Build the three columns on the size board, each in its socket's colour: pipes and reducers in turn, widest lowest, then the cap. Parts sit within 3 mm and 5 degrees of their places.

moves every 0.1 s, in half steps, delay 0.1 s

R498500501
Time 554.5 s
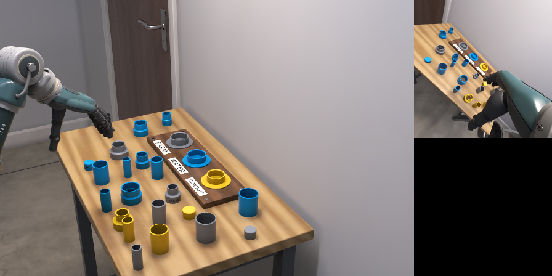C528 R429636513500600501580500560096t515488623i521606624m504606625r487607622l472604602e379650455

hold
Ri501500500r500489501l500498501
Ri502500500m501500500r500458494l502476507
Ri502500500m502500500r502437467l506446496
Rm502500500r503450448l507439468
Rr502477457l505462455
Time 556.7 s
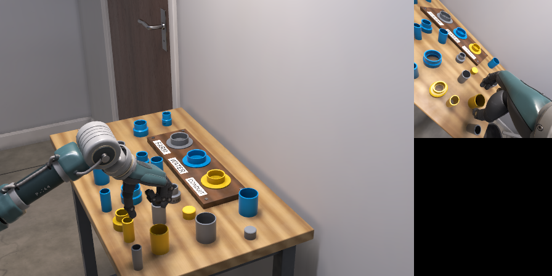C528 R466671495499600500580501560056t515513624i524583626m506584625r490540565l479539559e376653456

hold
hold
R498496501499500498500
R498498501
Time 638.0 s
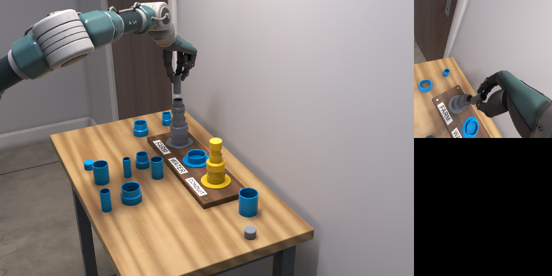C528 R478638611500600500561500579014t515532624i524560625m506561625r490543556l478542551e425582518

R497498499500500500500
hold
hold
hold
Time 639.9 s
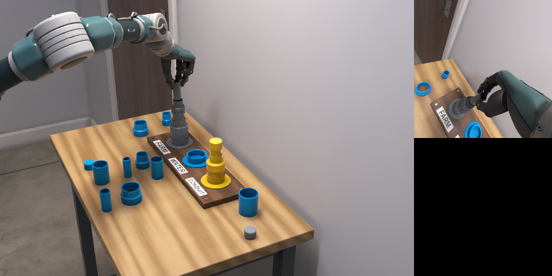C528 R478643611503600505561494579014t515532624i524560625m506561625r490543556l478542551e426583516

R498516501
R498518501
R497516502
R496510500
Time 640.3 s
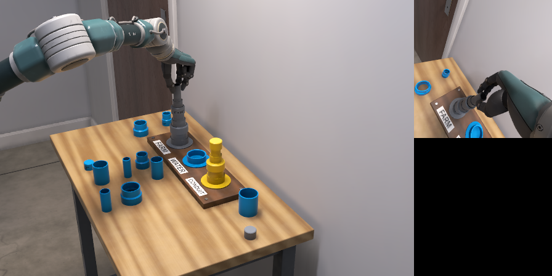C528 R478647611503600505561494579014t515532624i524560625m506561625r490543556l478542551e426584516

hold
hold
hold
Rt501506498i499497499m500498499
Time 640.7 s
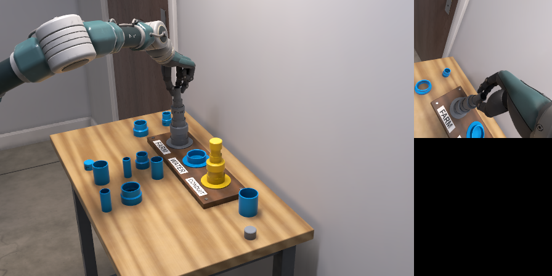C528 R478648611503600505561494579014t515532624i524560625m506561625r490543556l478542551e426584516

Rt500501500i500499500m500499500
Rt500499500i500501500m500501500
Rt500498500i500502500m500502500
Rt500498500i500502500m500503500
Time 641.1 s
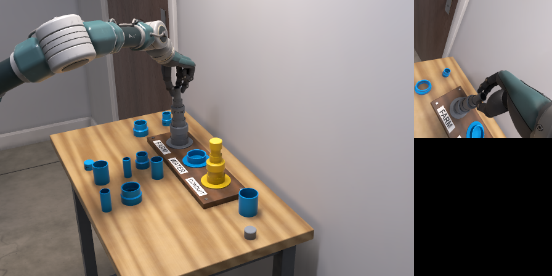C528 R478648611503600505561494579017t515530624i524562626m506562625r490543556l478542551e426584516

Rt500498500i500503500m500503500
Rt500492500i500509500m500509500r500499504l501498502
Rt500493500i500509500l500499503
Rr500497504l501498505
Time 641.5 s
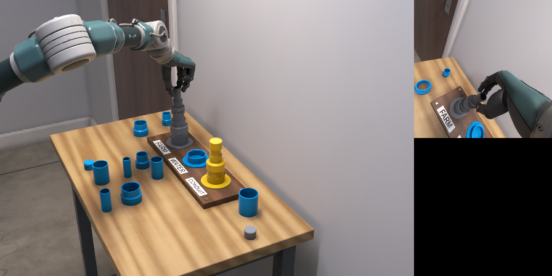C528 R478648611503600505561494579029t515525624i524568626m506569625r490542558l479541552e426584516

R497482499r500499505l500499504
R498456497t500494500i500506500m500506500r500499505
R496444472t500492500i500508500m500508500l500500502
R494454432500502500500l500500502
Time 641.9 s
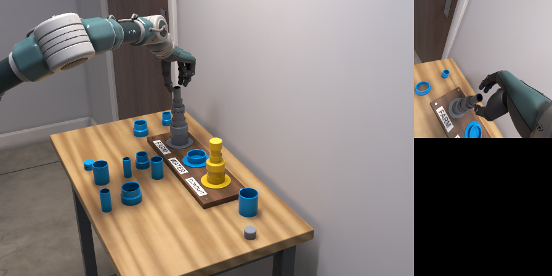C528 R478643611503600505561494579041t515519624i524575626m506575625r490540564l478540557e426583515

R494476398498504501500r500500502
R494496387498504501500
R495510388497504502500l501500501
R496516390497506502500
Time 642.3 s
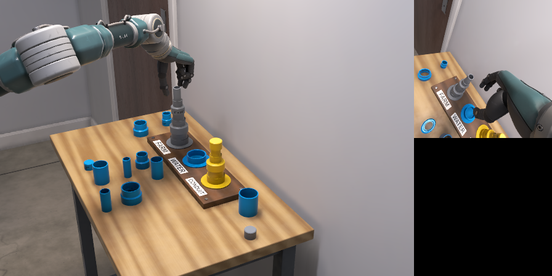C528 R477639590503600505563495577051t515514624i524580626m506580625r490540566l478540559e422584498

R495518391497506502500
R494520389497506502500
R494522389497506502500
R496526393497506502500
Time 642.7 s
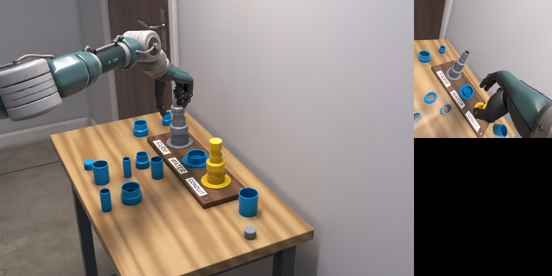C528 R477643566502600503567497574051t515514624i524580626m506580625r490540566l479540559e416593479

R496526406497504502500
R496522427497504502500
R497514454
R496506480
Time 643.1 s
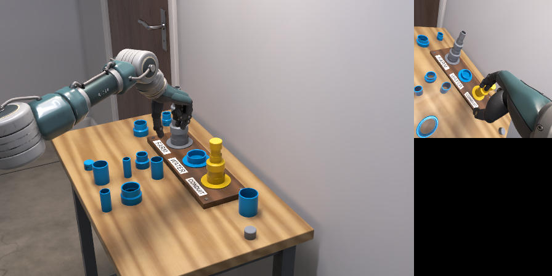C528 R477648548500600501570499572051t515514624i524580626m506580625r490540566l479540559e410608465

hold
R498498501
R498498501
hold
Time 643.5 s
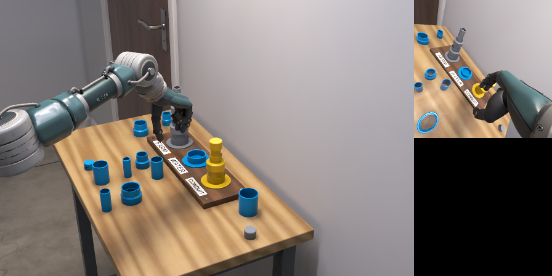C528 R477649546500600500570500572051t515514624i524580626m506580625r490540566l479540559e410611464

R500498496
R508498489500502500500
R514498481500504500500
R519498471502506499500
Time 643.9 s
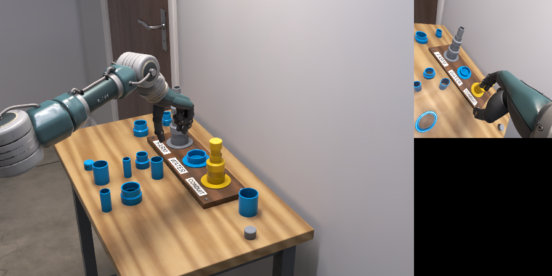C528 R478649545500600500570500571051t515514624i524580626m506580625r490540566l479540559e409612464

R525500463502508499500
R530502456502508499500e493512492
R534504449502510499500e493512492
R535506444503510498500e492522490
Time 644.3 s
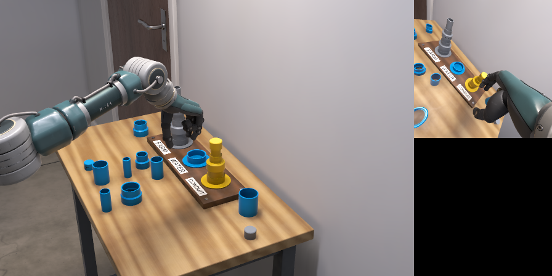C528 R484649536500600502574499567051t515514624i524580626m506580625r490540566l479540559e408614462

R537514438504510500500e493524492
R538518436503510501500
R538522436504510503500
R536528437504508503500
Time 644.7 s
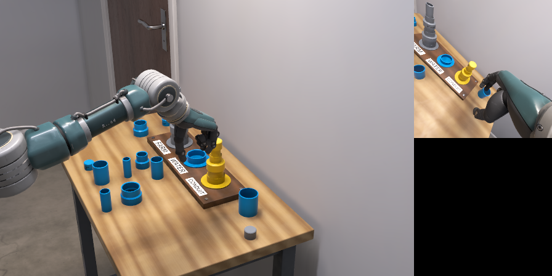C528 R492652523500600505579497561051t515514624i524580626m506580625r490540566l479540559e407619460

R535534439504508503500
R534538445504506503500
R533540452504504503500
R531542458504504503500
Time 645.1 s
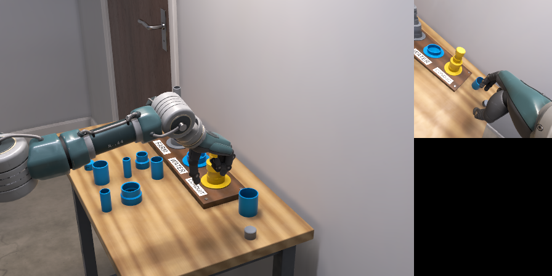C528 R500660511498600508582497558051t515514624i524580626m506580625r490540566l479540559e407622460

R529542466
R528542476501500502500
R526540485501496502500
R525536491501496502500
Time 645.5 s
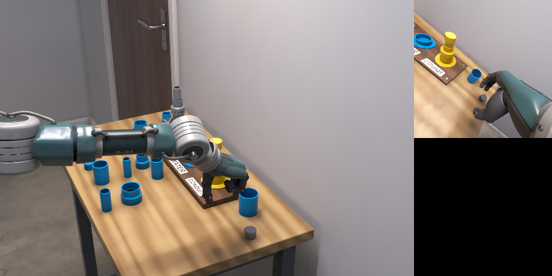C528 R507669505496599510582498557051t515514624i524580626m506580625r490540566l479540559e410612464

R525530495500496500500
R525522500499494498500
R523516504496492497500
R522510506496492497500
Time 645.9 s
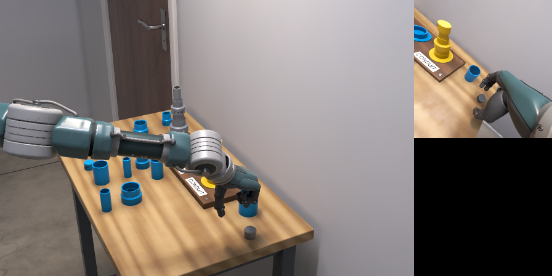C528 R514676505495599509579498561051t515514624i524580626m506580625r490540566l479540559e418610473

R522502506496494497500
R519496505494494497500
R518490504493494495500
R515486503494494494500
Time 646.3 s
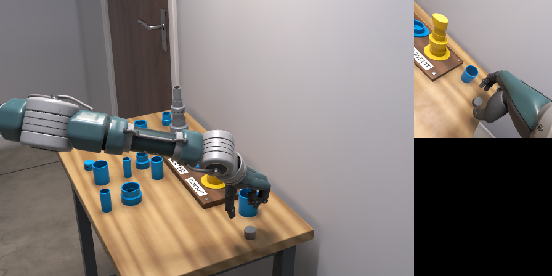C528 R519676506497600505576499565051t515514624i524580626m506580625r490540566l479540559e423611480

R514486501495496496500e515506528
R512484500495496496500e514506524
R508484502495496496500e503662498
R504486500496498497500e509514511
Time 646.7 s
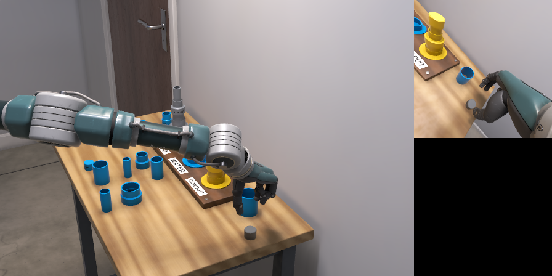C528 R523674506500600502574499568051t515514624i524580626m506580625r490540566l479540559e426611485

R505486493497500499500e509654513
Re509646513
R497498502e500664496
Re500664496
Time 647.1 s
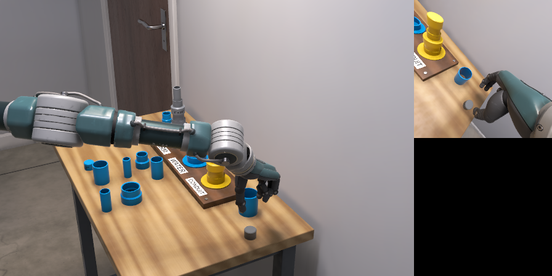C528 R524673506500600500573500568051t515514624i524580626m506580625r490540566l479540559e427612486

Re501662497
Re501662497
Re501662497
Re501662497
Re501662497
Re506496515
hold
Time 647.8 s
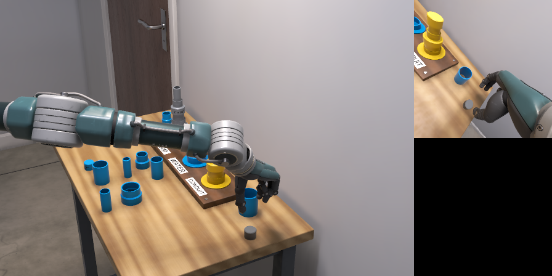C528 R524673506500600501573499568051t515514624i524580626m506580625r490540566l479540559e426612486

hold
R493500499498504501500
R492500498498510501500
R492502498499520498500
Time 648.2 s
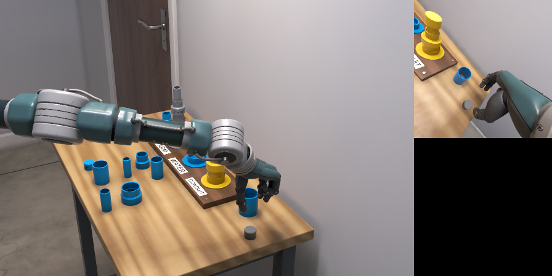C528 R524672506500600500574500567051t515514624i524580626m506580625r490540566l479540559e427611487

R493502495501526497500
R493502495500530500500
R494502497500532500500
R493502499500532500500
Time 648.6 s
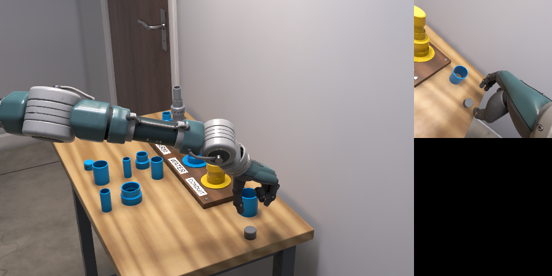C528 R524673504501600500586500551051t515514624i524580626m506580625r490540566l479540559e424607483

R494502497500530500500
R494502497498526501500
R495502498498520501500
hold
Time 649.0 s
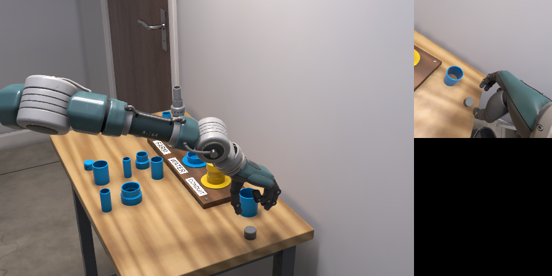C528 R524674503500600499594500533051t515514624i524580626m506580625r490540566l479540559e423602483

R496498500499504498500
hold
R494496501500500500500
hold
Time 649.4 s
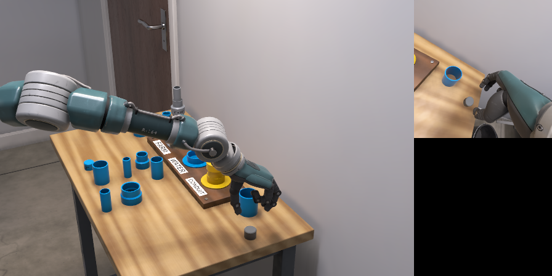C528 R524674503501600499595499530051t515514624i524580626m506580625r490540566l479540559e422601484

R496498500
R496500500t500502500i500498500m500498500
R492514502t500507500i500492500m500493500
R490534506t500512500i500488500m500488500
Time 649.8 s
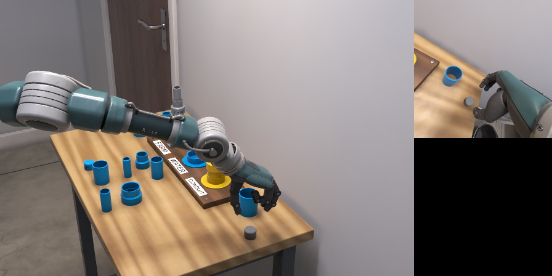C528 R524674503500600499595500530049t515515624i524579626m506579625r490540566l479540559e423601484

R491552505t500511500i499487500m500488500
R495560503t500510500i499494500m500490500
R496554500t500502500i500494500m500495500
R495542498t500502500m500497500
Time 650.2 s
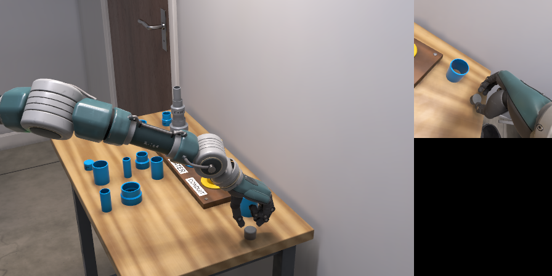C528 R523686504500600499595500530023t515528624i523566626m506565625r490540566l479540559e424605484

R496522500t500499500i500498500
R493510499t501507499i499497499m500496499r500500499l500500499
Rt501510498r500500497l500500498
Rt501512497i499496498m500495498l500500497
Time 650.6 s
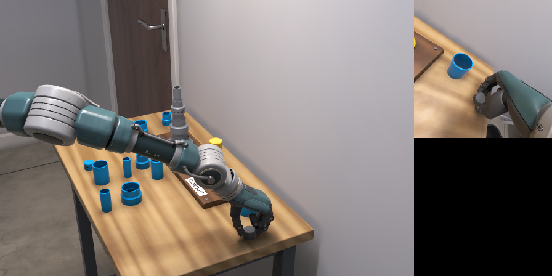C528 R523690504501600499595500530023t515526624i524564626m506564626r490540566l479540559e425609485

R496500500t501512497i499495499m500494498r500500497
Rt501513497i499494499m500493498r500500497l500500498
Rt501514496i499493498m500493497l500500498
Rt501515496m500492497r500500497l500501498
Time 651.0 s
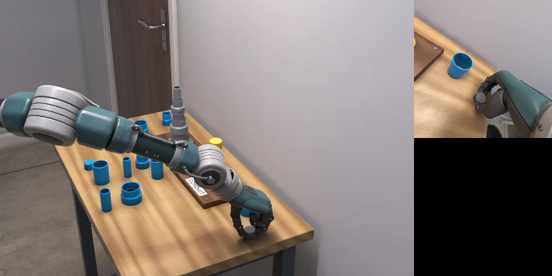C528 R523690504501600499595500530022t515527624i523564626m506564626r491540562l479540556e425609485

R494498501l500501498
R494476501r499500497l500501498
R495448503l500501498
R493418516m499492497r500501498l500501498
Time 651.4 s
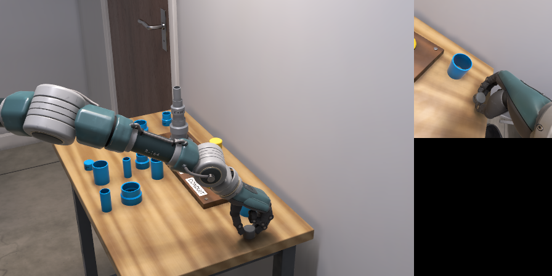C528 R523688504500600499595500530021t515527624i524564625m507564625r490540559l478541553e425608484

R484406529500498500500e485446502
R474410553500494500500e485438510
R466422571500494500500r500501499l500500499
R462438585500494500500
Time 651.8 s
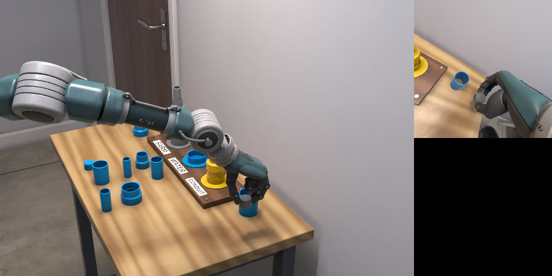C528 R520670511501600499595500532021t515527624i524564625m506563625r490541557l478542552e421596484

R459448591500494500500
R456456593498492501500r499501499
R457458595500492500500e490448544
R457458595500494500500e492454543
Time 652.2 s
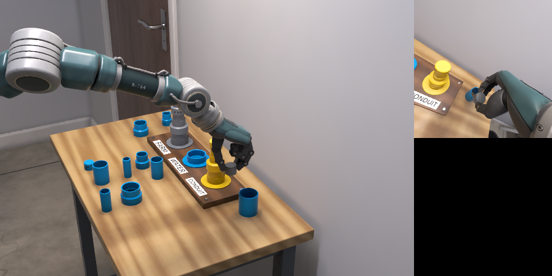C528 R512660530501600499593500537021t515527624i524564625m506563625r490542556l478542551e418583490

R457460595500494500500e492466534
R457458595501494502500e495480523
R457460595501492502500e498490517
R457458595500492500500e502496512
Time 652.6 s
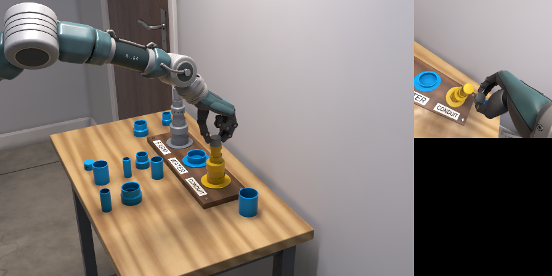C528 R503652550500600499591500541021t515527624i524564625m506563625r490542556l478542551e415574498

R457460595500492500500e507502512
R458460594500494500500e512508514
R458460594500494500500e516512516
R459460596500494500500e518516520
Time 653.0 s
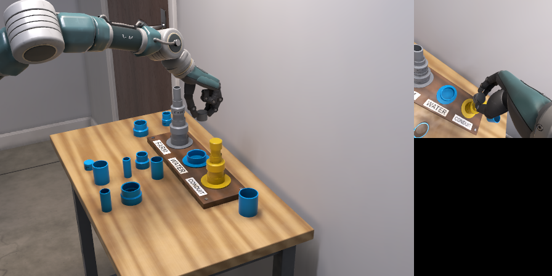C528 R495644570501600499589500545021t515527624i524564625m506563625r490542556l478542551e416573502

R457462597500494500500e522518527
R456468598502492499500e523520533
R456474598502492499500e525522541
R456484598500494500500e524520551
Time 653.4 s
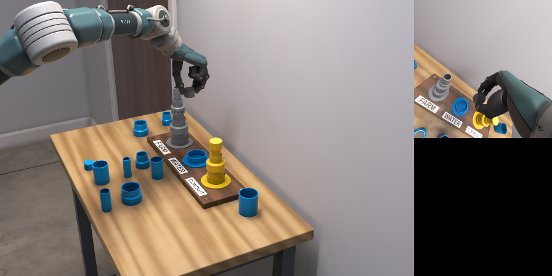C528 R486637590501600499587500550021t515527624i524564625m506563625r490542556l478542551e420576508

R457492597500494500500e520516557
R461500583500494500500e512510555
R470504562e510510543
R483502535502498499500e508510523
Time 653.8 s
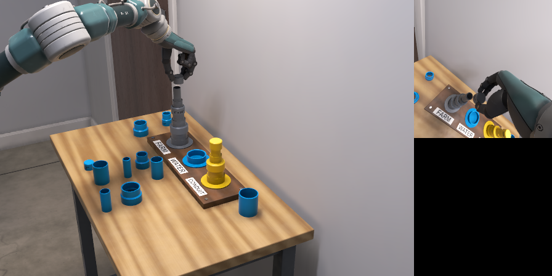C528 R479636609501600499585500553021t515527624i524564625m506563625r490542556l478542551e423578519

R492500514
hold
hold
R499510498
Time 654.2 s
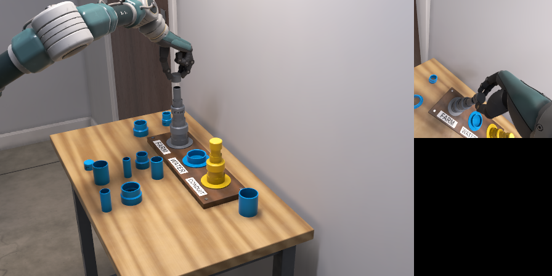C528 R477636612501600499584499554021t515527624i524564625m506563625r490542556l478542551e424579522

R500520496
R500524496
R499516498
R497512499500500500500
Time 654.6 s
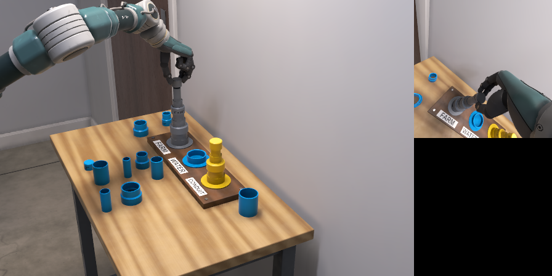C528 R478640611501600499584500554021t515527624i524564625m506563625r490542556l478542551e425580521

R497512499
R498514501
R498516501
R498518501
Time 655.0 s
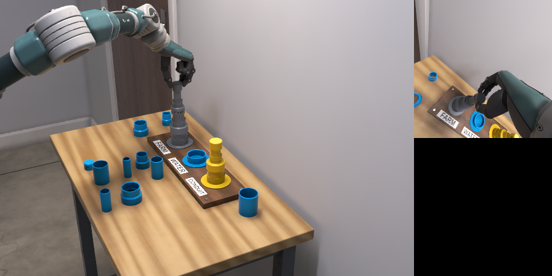C528 R478643611501600499584500554021t515527624i524564625m506563625r490542556l478542551e425581522

R498516501
R497510499
R496502500
hold
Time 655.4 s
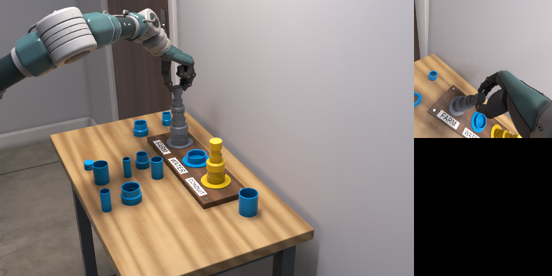C528 R478646611501600500584500554021t515527624i524564625m506563625r490542556l478542551e426582522

hold
Rt501512497i500496499m500494498r500501500
R497498499t500504499i500499499m500498499r500501500
Rt500499500i500501500m500501500r500499500
Rt500499500m500501500r500499500
Rt500498500i500502500m500502500
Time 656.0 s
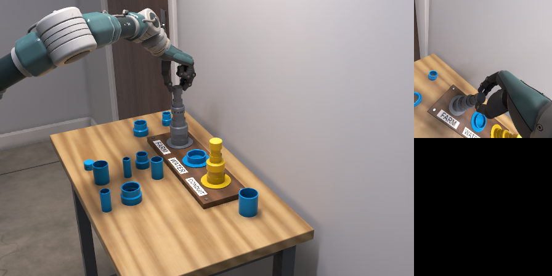C528 R478646611501600499584500554023t515526624i524565625m506564625r490543556l478542551e426582522

Rt500498500i500502500m500502500
Rt500494500i500506500m500507500r500500501l500499501
R497498502t500492500i500509500m500510500r500498503
Rt500494500r500499506l501498505
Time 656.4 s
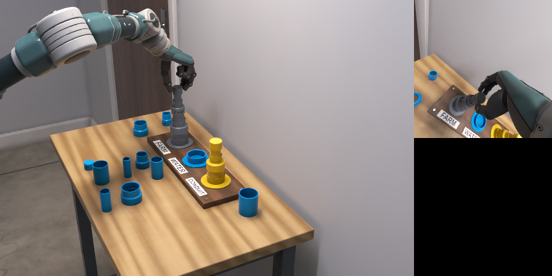C528 R478646611501600499584500554030t515523624i524568625m506568625r490542556l478541551e426582522

R499486498t500499500i500503500m500503500l501499504
R503462489t501495500i500506500m500505500r500500503
R516456466t501490500i500511500m500510500r500500502l501499503
R534476433500502500500t500487500i500514500m500513500r500500502
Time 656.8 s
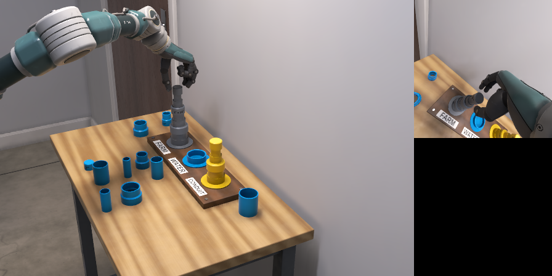C528 R479643611501600499584500554043t515518624i524575625m506576626r490541562l478540555e425581521

R547504408r500500502l501499503
R550520401500504500500t500495500r500500502l500500502
R550526404500506500500r500500502
R548528405500506500500
